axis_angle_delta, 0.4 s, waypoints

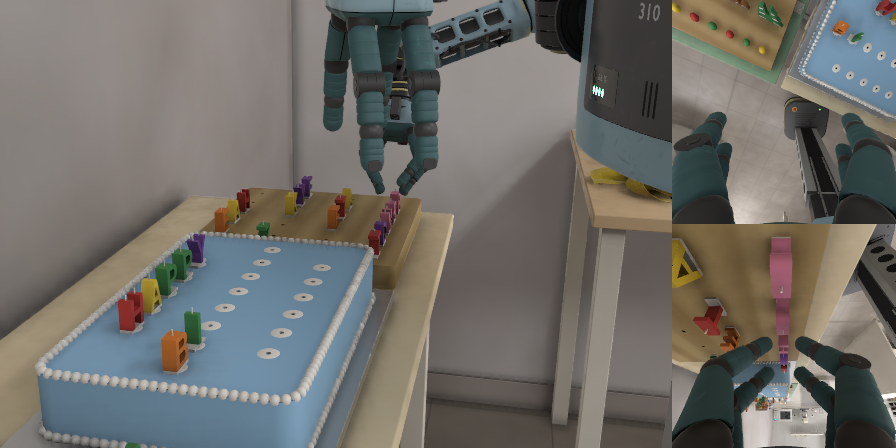R 257 -426 960, 24 54 -81, -92 40 0, 22, tips 18 -19 131, 19 19 131, -19 19 131, -19 -19 131. L 451 224 1185, 0 0 -100, 0 -100 0, 112, tips 19 66 131, 19 -66 131, -19 -66 131, -19 66 131. Base. Camera 603 815 1314, -19 -93 -31, -98 20 1

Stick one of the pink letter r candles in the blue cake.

right position: 0.0 -0.1 -2.8; gripper: 1.2; thumb: 0.0 0.6 -0.1; index: 0.0 -0.4 0.0; middle: 0.0 -0.5 0.0; ring: 0.0 0.5 0.0
left position: 0.0 0.0 0.0; rotation: -0.55 -0.84 0.01 0.1
base: 0.0 0.0 0.0
